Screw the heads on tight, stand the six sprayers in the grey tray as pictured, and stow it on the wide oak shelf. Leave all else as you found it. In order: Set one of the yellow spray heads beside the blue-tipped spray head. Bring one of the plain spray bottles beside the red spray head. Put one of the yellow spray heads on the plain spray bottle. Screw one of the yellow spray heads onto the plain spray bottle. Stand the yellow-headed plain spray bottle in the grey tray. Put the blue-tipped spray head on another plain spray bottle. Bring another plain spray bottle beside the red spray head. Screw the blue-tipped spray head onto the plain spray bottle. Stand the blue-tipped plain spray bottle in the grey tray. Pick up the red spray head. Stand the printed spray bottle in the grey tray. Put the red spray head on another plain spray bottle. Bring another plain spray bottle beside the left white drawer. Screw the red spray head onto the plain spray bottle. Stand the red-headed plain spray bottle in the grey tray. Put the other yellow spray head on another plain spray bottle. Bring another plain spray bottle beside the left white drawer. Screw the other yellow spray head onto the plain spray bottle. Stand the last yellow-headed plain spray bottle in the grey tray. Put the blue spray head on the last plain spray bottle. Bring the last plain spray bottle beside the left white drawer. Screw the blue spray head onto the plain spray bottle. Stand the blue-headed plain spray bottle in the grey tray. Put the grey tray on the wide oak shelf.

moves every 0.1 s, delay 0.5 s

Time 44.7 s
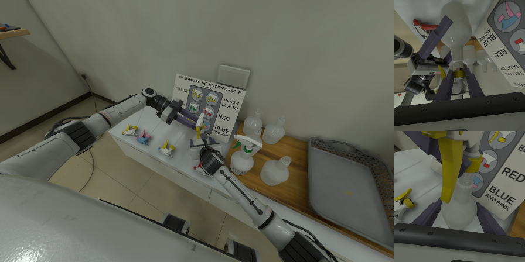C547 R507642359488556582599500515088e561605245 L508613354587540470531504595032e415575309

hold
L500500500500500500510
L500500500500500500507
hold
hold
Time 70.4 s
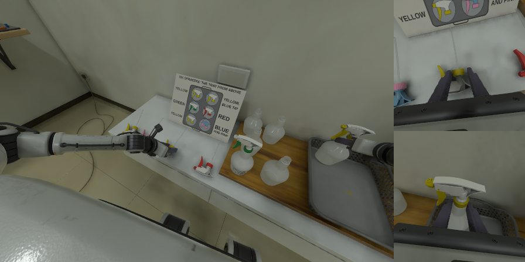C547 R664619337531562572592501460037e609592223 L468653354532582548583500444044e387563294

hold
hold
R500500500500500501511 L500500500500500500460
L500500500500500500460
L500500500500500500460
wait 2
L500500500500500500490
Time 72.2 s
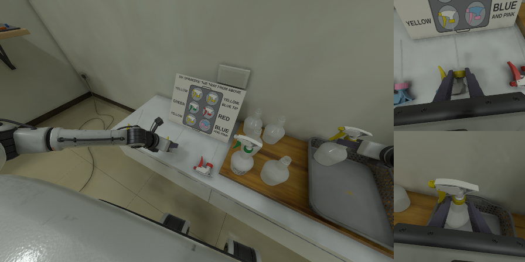C547 R661613330531562572592501460048e610593216 L473643354532582547590489457032e387561295

R458495520498496501500 L527467501487472481500e515501512
R458496523498497501500 L525464501486474481500
R458496524497497502500 L522459502484475480500
R459495525496497502500 L519454503482476479500
R459496525496497501500 L515451504481479478500
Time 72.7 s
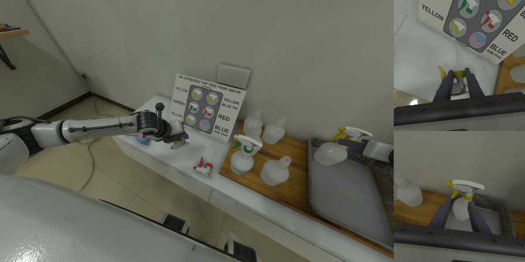C547 R646606328527564572593502463048e610594213 L488627353533583544589456516032e395565301

R459497525497497500500 L509449504480481477500
R460497523498496500500 L503451504480483475500
R463498520498496500500 L498457502480486474500e480491488
R468500518499496500500 L493464500479488474500e476492483
R475502516500496500500 L490468499478489474500
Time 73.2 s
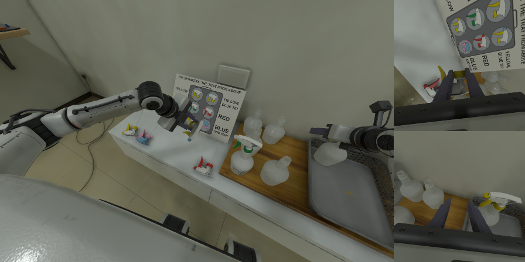C547 R624604341522569569595502468048e604594229 L500604355545582536549444567032e400563306

R485506515 L489473497478492475500
R495511515500499500500 L489478497480495478500
R501512513 L490483498483497483500
R503509508 L493489498488498489500
R501506505 L495493498492499493500
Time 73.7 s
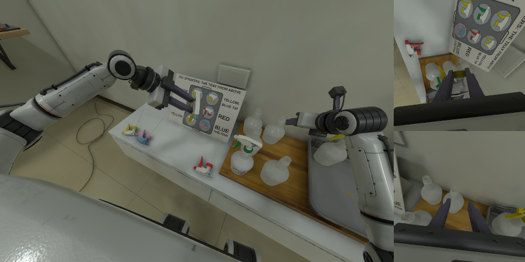C547 R605603352518570569597500475048e598593241 L498581355573565521503466594032e390559300

L497496498495500496500
L498497499496500497500
L499497499497500497500
L499499499498500498500
L499500500
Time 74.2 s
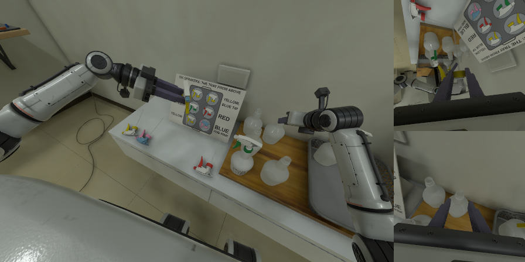C547 R604608358517571569597500476048e595593244 L493573354588546510491494599032e385560294

hold
hold
hold
hold
hold
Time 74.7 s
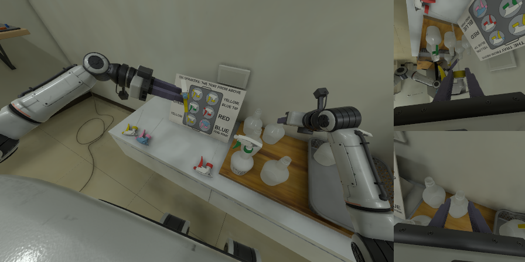C547 R604608358517570569597500476048e595593244 L492572354590543508491500600032e384560293

R501501500
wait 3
R500503503500500500518
R501507508
R503513514
R504517518
R504517518
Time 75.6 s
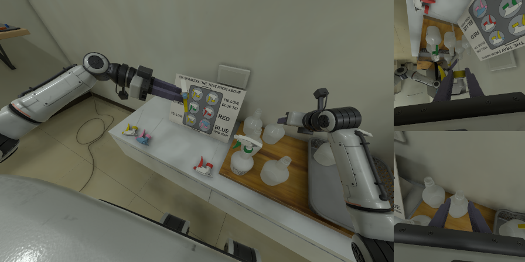C547 R605608358517570569597500476048e595593244 L492572354590543508491500600032e384560293

R503515515
R503513512
R503510510
R502507507
R501504504
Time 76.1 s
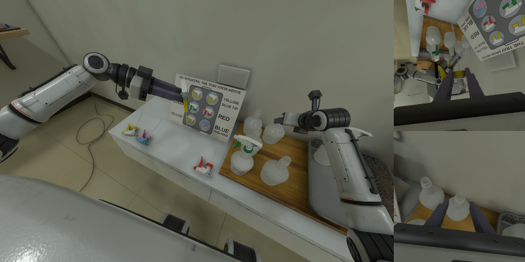C547 R606615365517571569597501476066e593592248 L492572354590543508491500600032e384560293

R500501502
hold
hold
R500500500500500500464
hold
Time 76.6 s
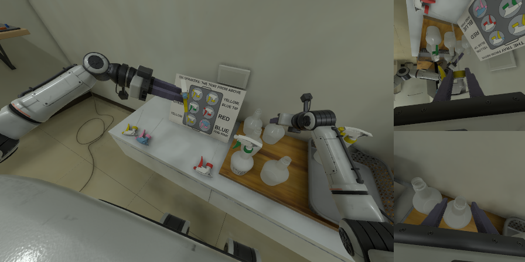C547 R607621370517571569597501476066e591591251 L492572354590543508491500600032e384560293

hold
hold
hold
hold
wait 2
R500495500
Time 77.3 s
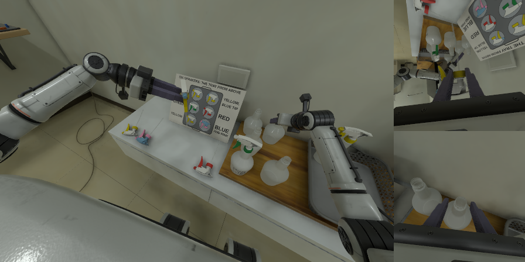C547 R607621371517570569597500476037e591591251 L492572354590543508491500600032e384560293

R500486500500500500504
R499471500500499500500
R496458500499498500500
R491448500499495500500
R484443499500492500500
R477442497500490500500
R470444496500490500500
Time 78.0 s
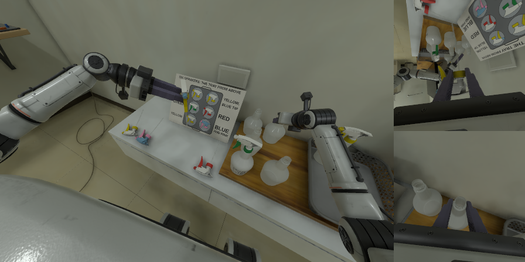C547 R607617371517570569597501476037e592589252 L492572354590543508491500600032e384560293

R462452493500491500500
R453463488500492500500
R446475485500493500500
R441488483500495500500
R440501484500496500500
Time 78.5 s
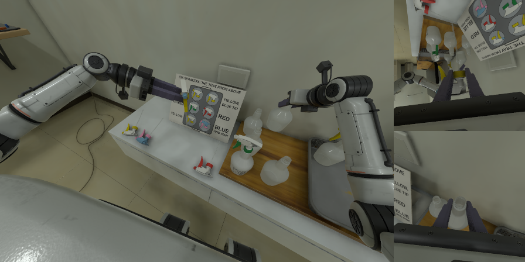C547 R599587370508571570599500489037e595578260 L492572354590543508491500600032e384560293

R440512487500496501500
R442522490499496501500
R445530492499497500500
R448536495500497500500
R451539497500496500500
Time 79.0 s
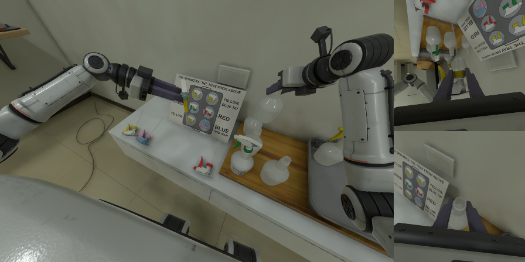C547 R570572363500570571600499501037e587579265 L492572354590543508491500600032e384560293

R454542498500496501500
R455544499500497501500
R457544500500498500500
R460542500500497500500
R465537499
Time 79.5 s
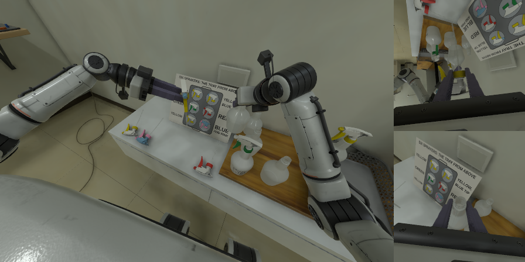C547 R540587358495571570600499507037e574588262 L492572354590543508491500600032e384560293

R470533499500498500500
R476529500500498500500
R483525500
R491520500
R497516499
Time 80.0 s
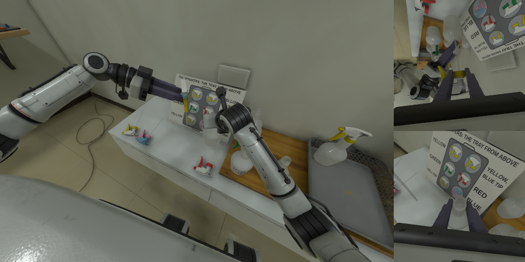C547 R516611358491571570599500513037e562596257 L492572354590543508491500600032e384560293

R500510500
hold
hold
R501502499500500500540
R500502499500500500540
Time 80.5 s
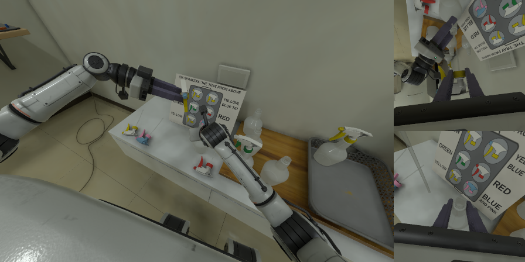C547 R506625358490571570599500514037e558599254 L492572354590543508491500600032e384560293

R500502500500500500540
R500502500499500499540
R500502500499500499540
R499498500500500500540
R500499500500500500537
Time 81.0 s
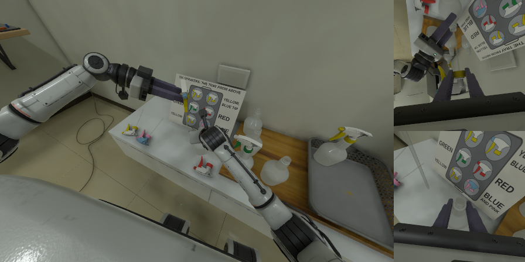C547 R507626358490570570599500514037e558599254 L492572354590543508491500600032e384560293

hold
hold
hold
R500500500 L501500500
R500504500502500501500 L505500500499500500500
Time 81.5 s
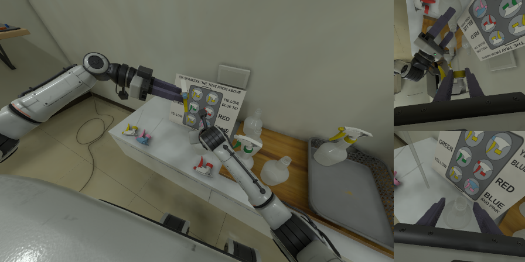C547 R507627358490571570599500514100e558599254 L492572354590543508491500600032e384560293

R500508501504500501500e506504494 L510500501
R500515501505500501500 L515500503
R501519501507500501500 L520500504
R501521501507500501500 L522500503499500500500
R500520501507499501500 L522500503
R500518500507499501500 L518500503
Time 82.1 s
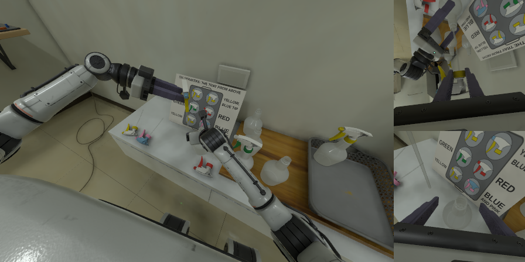C547 R506629359489568572599500514114e559600253 L495572354590543508491501600032e386561294

R500514500506500501500 L515500502499500500500
R499509500e502503496 L510499502
R499506500502500500500e505500501 L506500501
L503500500
R501501500
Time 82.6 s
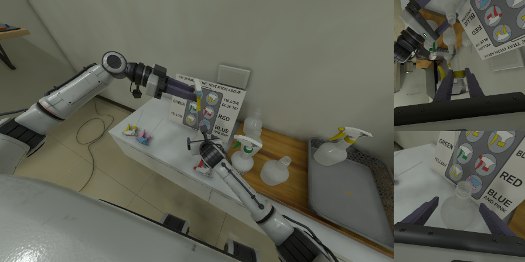C547 R507639359488559580599500515114e560605245 L505572356590543507491501600032e394564301

hold
hold
R500500500500500500468 L500506500500501501500
L500513500501502501500
L500522500
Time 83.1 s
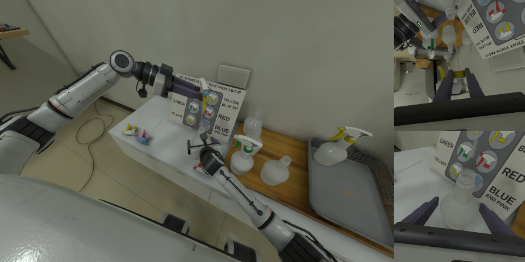C547 R507642359488556582599499515114e561605244 L509572356590543507491502600032e396565303

L499528500500501500500
L499534500
L500537499
L500538498
L500537498
L500533499
